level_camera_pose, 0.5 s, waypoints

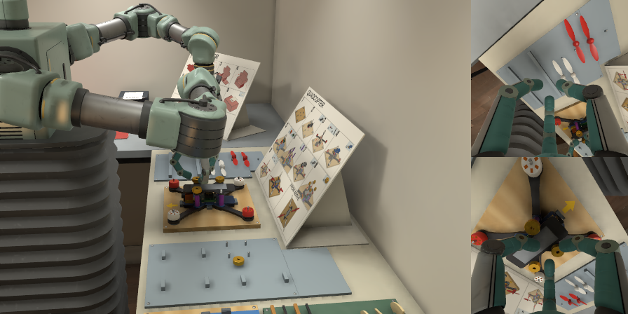R -86 501 1112, 0 100 0, -39 0 92, 33, tips 0 -25 133, 21 13 132, -21 12 132. L -87 442 1402, 0 100 0, 100 0 7, 25, tips 0 21 147, 18 -10 147, -18 -10 146. Base. Camera 572, 1 37 93, 100 -2 0
R479625528500600500461500592033t500500500i500500500m500500500 L478611600500600500600500507025t500500500i500500500m500500500 B500500500

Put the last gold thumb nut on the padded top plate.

R490627498500600501410500543033t500499500i500501500 L478610600500600500600500507026i500500499
